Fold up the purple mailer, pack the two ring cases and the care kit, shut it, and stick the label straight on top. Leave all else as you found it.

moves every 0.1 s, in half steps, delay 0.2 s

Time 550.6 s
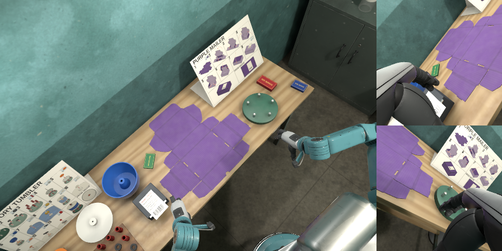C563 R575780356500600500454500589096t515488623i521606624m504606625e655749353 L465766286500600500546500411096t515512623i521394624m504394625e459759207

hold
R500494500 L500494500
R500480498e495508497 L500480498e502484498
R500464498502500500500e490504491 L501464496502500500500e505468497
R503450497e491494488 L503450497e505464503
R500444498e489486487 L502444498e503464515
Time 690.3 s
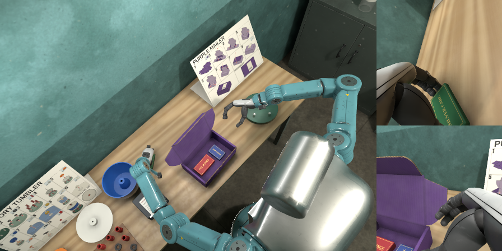C563 R521777393451565441423501564052t515513624i521582626m504578625e635740400 L415814359479598504490502401076t515499625i521409626m504408625e458767274

R516496530484500515500t500504500i500495500m500496500
R516496528484498515500t500504500i500495500m500495500
R517498526485498513500t500504500i500494500
R515498526485500513500t500504500i500494500m500496500
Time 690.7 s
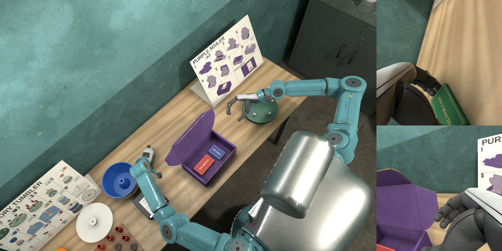C563 R524776398446553435423500564043t515517624i521576626m504573625e638741398 L415814359479598504490502401076t515499625i521409626m504408625e458767274

R512498521488500509500t500504500m500498500
R509498514490500508500t500504500
Ri500497499m500498499
Ri500499500m500499500
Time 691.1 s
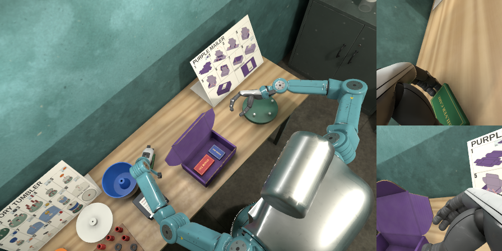C563 R527775403442542430423500564033t515522624i521570626m504570625e640744397 L415814359479598504490502401076t515499625i521409626m504408625e458767274

Rt500501500m499500500
Rt500501500i500501500m500501500
hold
L500492500
L502474500
L502456498
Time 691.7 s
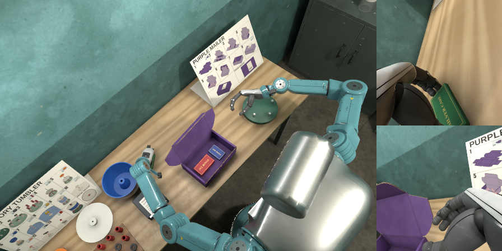C563 R527775403442542430423500564031t515523625i521570625m504570625e640744397 L415814359479598504490502401076t515499625i521409626m504408625e458767273

L505448497
L506440491
L509428486
L511424472
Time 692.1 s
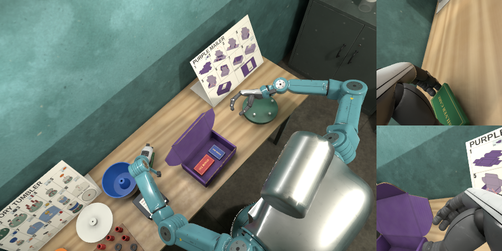C563 R526775403442542430423500564031t515524625i521570625m504570625e640744397 L416805359479598505490502401075t515499625i521409626m504408625e456765271

L515430452
L516442432
L517452418
L524460411
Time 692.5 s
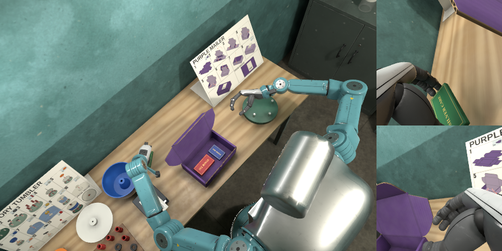C563 R526775403442542430423500564031t515524625i521570625m504570625e640744397 L418789349479598505490503401075t515499625i521409626m504408625e452763261

L537468412500504498500
L552478417500508498500
L566490425498512498500e506494413
L577498433498514498500
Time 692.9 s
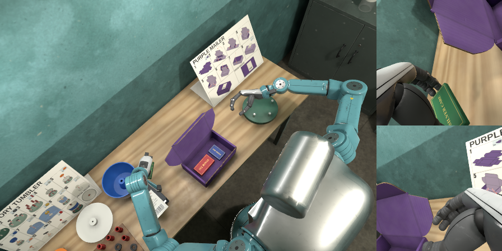C563 R526775403442542430423500564031t515524625i521570625m504570625e640744397 L426781331479598506488503401075t515499625i521409626m504408625e451763243

L581500441498516498500
L587502458498520498500
L594504483498524498500
R500500502 L595506514500526498500
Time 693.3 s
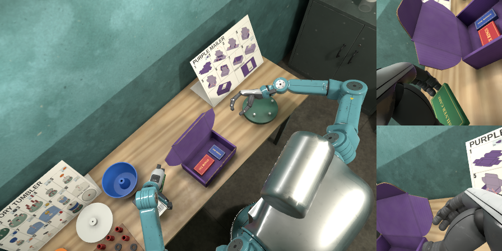C563 R526775403442542430423500564031t515524625i521570625m504570625e640744397 L442781319480598507476503403075t515499625i521409626m504408625e453762227

L590506539500528498500
L584508556500528498500
L580508563500528500500
L575510566500526500500
